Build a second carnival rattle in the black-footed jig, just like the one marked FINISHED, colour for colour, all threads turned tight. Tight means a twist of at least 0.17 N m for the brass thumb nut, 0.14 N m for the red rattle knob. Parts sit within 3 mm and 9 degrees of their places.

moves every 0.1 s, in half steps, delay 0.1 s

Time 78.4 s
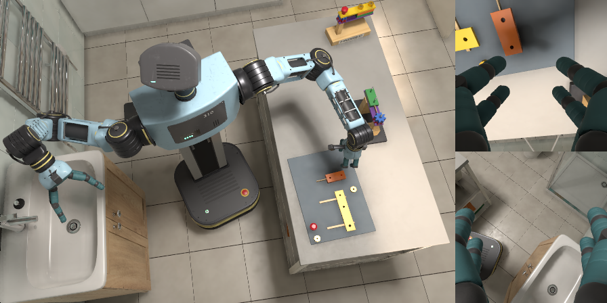C568 R376760316543573448431490428111t519434631i519566631m481566631r481434631e331781385 L590872379500600501493499600050t518533631i519467631m481467631r481533631e558808445

L473582454496472499500
L486558474
L494530492498496499500
hold
L499504502
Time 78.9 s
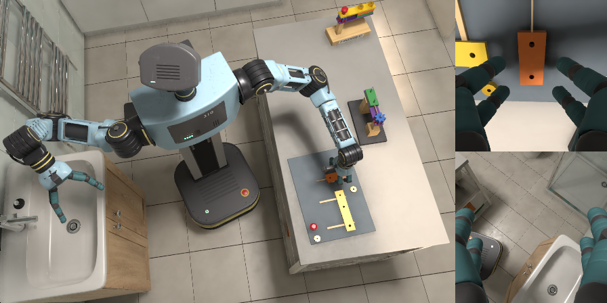C568 R376760316543573448431490428111t519434631i519566631m481566631r481434631e331781385 L586886371500600500478500598050t518533631i519467631m481467631r481533631e554816439

hold
hold
hold
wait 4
L499518502
L499538502
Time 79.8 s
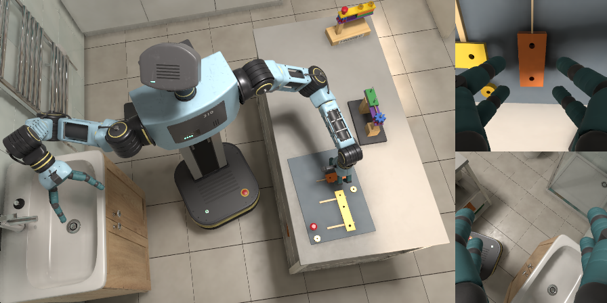C568 R376760316543573448431490428111t519434631i519566631m481566631r481434631e331781385 L586887371500600499478501598050t518533631i519467631m481467631r481533631e554816439

L498550501
L498548501
L499536502
L499524502
L499512502
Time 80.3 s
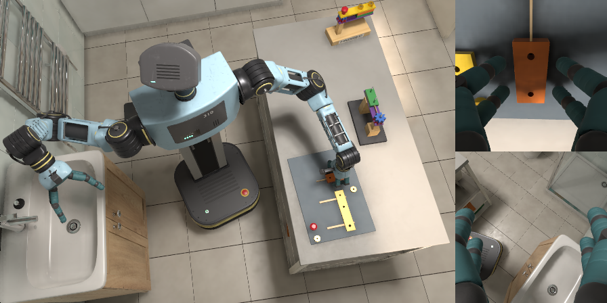C568 R376760316543573448431490428111t519434631i519566631m481566631r481434631e331781385 L586896371500600499478500598050t518533631i519467631m481467631r481533631e552820436

hold
hold
hold
Lt500495501i500506500m500506500r500494500
Lt500488501i500512500m500512500r500488500
Lt500488500i500512500m500512500r500488500
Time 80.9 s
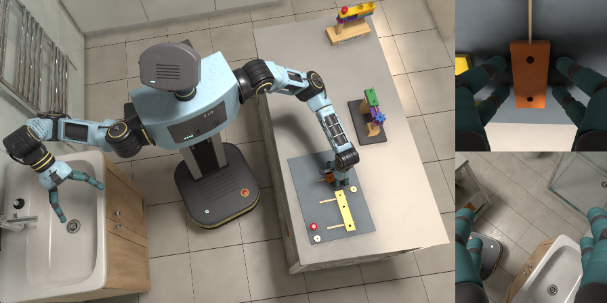C568 R376760316543573448431490428111t519434631i519566631m481566631r481434631e331781385 L586897371500600499478501598045t518530631i519469631m481470631r481530631e552820436

Lt500497499i500504499m500504499r500496499
Lt500491496i500515495m500515495r500485495
Lt500482493i500528489m500528488r500473489
L500496500t500477491i500535484m500535483r500466484
L500480500
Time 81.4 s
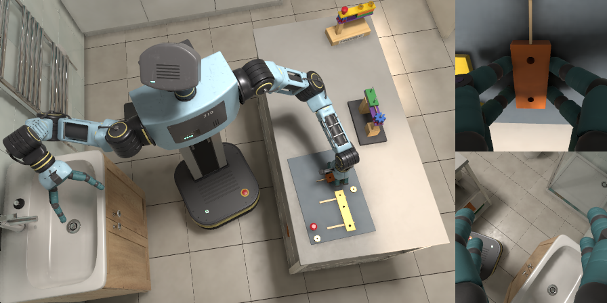C568 R376760316543573448431490428111t519434631i519566631m481566631r481434631e331781385 L586897371500600499478501598030t518523630i519476631m481477631r481523630e552820436

L500462506500496500500
L500442533500486500500
L498428562500472500500
L497422588502464501500
L498424601502458501500
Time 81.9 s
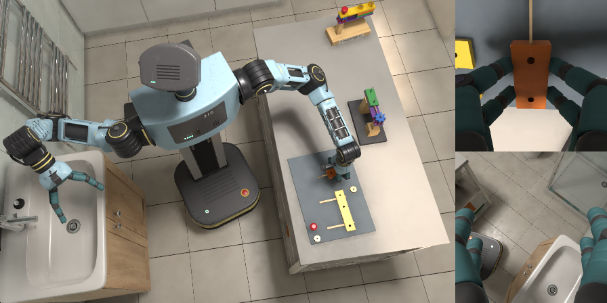C568 R376760316543573448431490428111t519434631i519566631m481566631r481434631e331781385 L586886378501600499467501595030t518522630i519477631m481477631r481523630e553812448

L502428604502454501500e465464588
L509430606502450501500
L517432608502448501500
L525434610502448501500
L533438610504446501500
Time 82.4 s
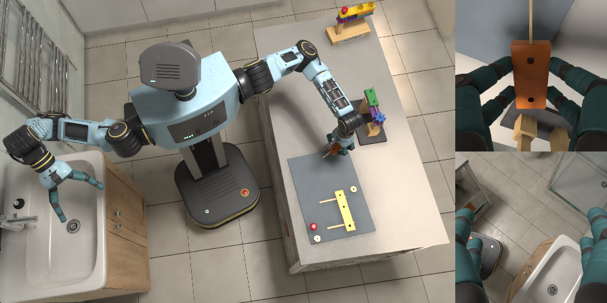C568 R375760316543573448431490428111t519434631i519566631m481566631r481434631e331781385 L588870401501600499436502576030t518523630i519477631m481477631r481523630e542808466

L542440608504444501500
L551444604504442501500
L558448600502442501500
L568452596502442501500
L577456593502442501500
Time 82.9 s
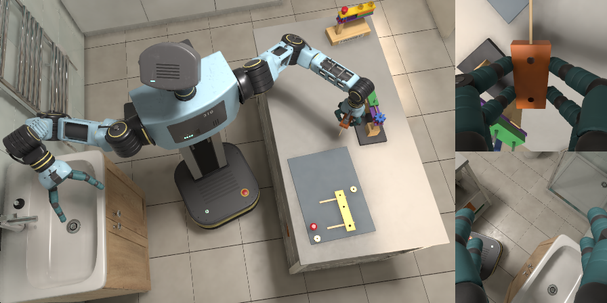C568 R375760316544573448431490428111t519434631i519566631m481566631r481434631e331781385 L598857425500600499409501542030t518523630i519477631m481477631r481523630e537808470

L585462586502442501500
L592466582502442501500e548472482
L598472577502444499500e558464476
L595478571502446499500
L570498549502462499500
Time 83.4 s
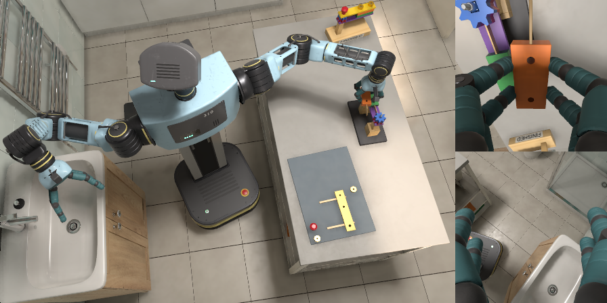C568 R376760316544573448431490428111t519434631i519566631m481566631r481434631e331781385 L619849444499600499400499499030t518523630i519477631m481477631r481523630e548802465

L537514524503480497500
L513518507
hold
hold
hold
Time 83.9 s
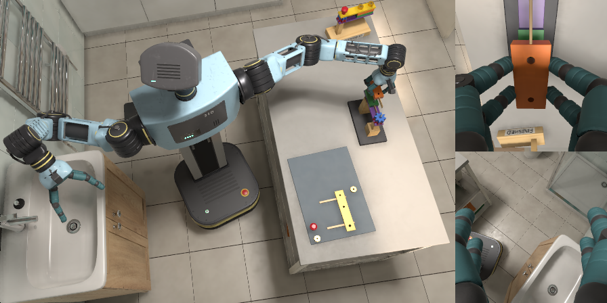C568 R376760316543573448431490428111t519434631i519566631m481566631r481434631e331781385 L626851449500600500401500486030t518523630i519477631m481477631r481523630e551800463

hold
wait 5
L499500498
L499506498
L499510496t500479493i500534484
L499512498501502498500
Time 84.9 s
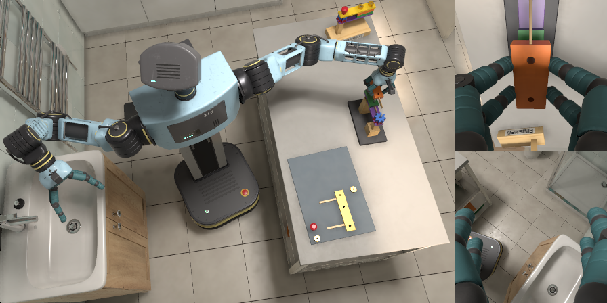C568 R376760316543573448431490428111t519434631i519566631m481566631r481434631e331781385 L626852449500600500401500486030t518523630i519477631m481477631r481523630e551801463

L499512498
L498512499
L500512500
L500512500
L501512498
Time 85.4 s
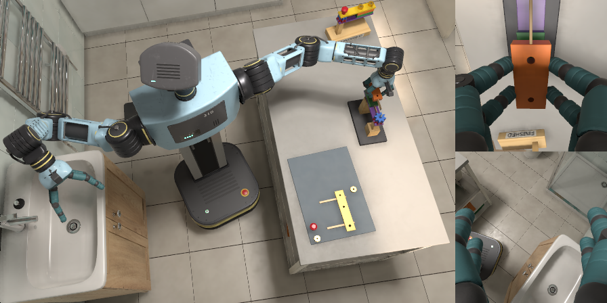C568 R376760316543573448431490428111t519434631i519566631m481566631r481434631e331781385 L626855448501600501401501487030t518523630i519477631m481477631r481523630e550802462

L499512498
L498512499
L498512499
L498512499
L498512499
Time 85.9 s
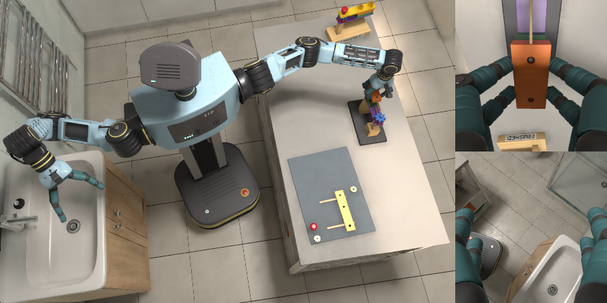C568 R376760316543573448431490428111t519434631i519566631m481566631r481434631e331781385 L626858448501600501401501487030t518523630i519477631m481477631r481523630e550802462

L498512499
L498514499
L500514500
L500512500
L501512498
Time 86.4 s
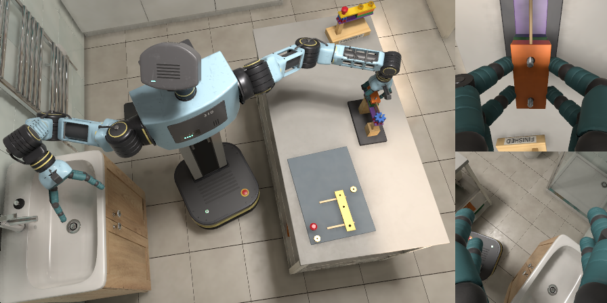C568 R376760316543573448431490428111t519434631i519566631m481566631r481434631e331781385 L626861448501600501401501487030t518523630i519477631m481477631r481523630e550803461

L499512498
L498512499
L498510499
L498508499
L498498499
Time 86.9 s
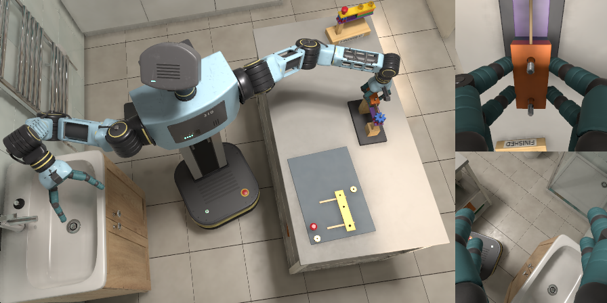C568 R375760316543573448431490428111t519434631i519566631m481566631r481434631e331781385 L626863448501600501401501487029t518522630i519477631m481477631r481523630e550804461

L500498500
hold
hold
hold
hold
Lt500487496i500522492m500521492r500479492
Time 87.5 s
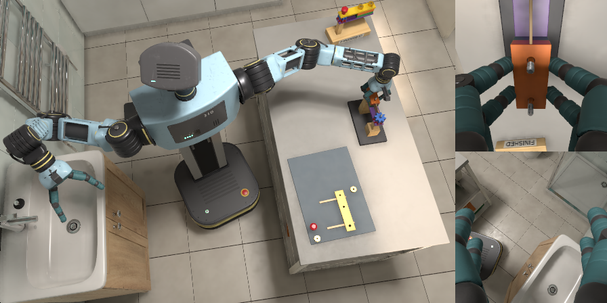C568 R376760316543573448431490428111t519434631i519566631m481566631r481434631e331781385 L626863448501600501401501487030t518523630i519477631m481477631r481523630e550804461

Lt500498499i500504499m500504499r500496499
L499496498t500502500i500498500m500498500r500502500
L499492498t500503500i500496500m500496500r500504500
L498478499t500507500i500493500m500492500r500507500
L499460498t500509500i500492500m500492500r500508500
L492442477496500499500t500506500i500494500r500506500
L484436450490498499500i500497500m500497500r500503500
